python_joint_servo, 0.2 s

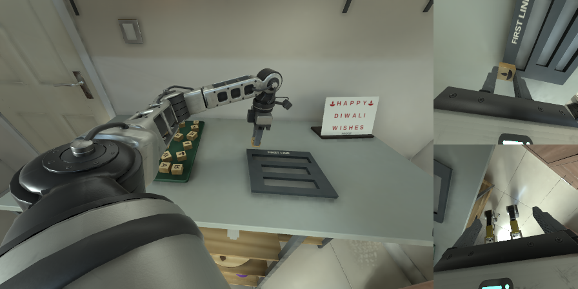R joints 103 36 -80 108 -74 103 -105, 387 -116 184, 0 0 -100, 0 -100 0, 110. L joints 78 54 -67 86 -98 102 -13, 490 331 77, -1 0 -100, -68 -74 0, 33. Torso joints 348. Base. Head 52 37. Camera 94 68 394, 49 63 -61, 79 -62 0
right.servo_j([1.800, 0.624, -1.398, 1.885, -1.293, 1.801, -1.830])
right.gripper.move(0.110)
left.servo_j([1.353, 0.947, -1.172, 1.505, -1.715, 1.788, -0.224])
left.gripper.move(0.033)
torso.move(0.348)
base.move(0.000, 0.000, 0.000)
head.move(0.907, 0.651)

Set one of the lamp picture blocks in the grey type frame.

left.servo_j([1.390, 0.754, -1.195, 1.359, -1.759, 1.789, -0.183])
left.gripper.move(0.020)
